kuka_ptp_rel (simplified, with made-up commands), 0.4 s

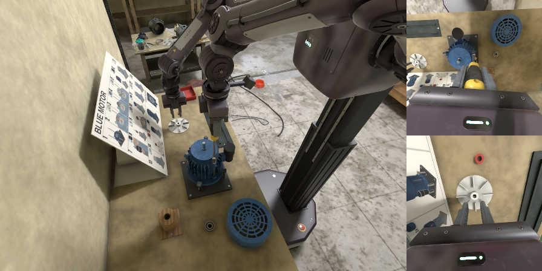R joints 77 37 -121 60 -51 9 30, 537 -334 84, 0 0 -100, -100 0 0, 26. L joints 125 15 -125 107 -58 26 -10, 445 58 361, -1 2 -100, 13 99 2, 33. Torso joints 911. Base. Camera 570 475 821, -13 -65 -75, -97 23 -3

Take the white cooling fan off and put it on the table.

R: PTP_REL {A1 -0.09, A2 -0.02, A3 -0.02, A4 -0.11, A5 0.10, A6 0.04, A7 -0.05}
L: PTP_REL {A1 -6.05, A2 3.06, A3 6.95, A4 -1.66, A5 -7.22, A6 -3.47, A7 47.86}
L: GRIP(0.0)
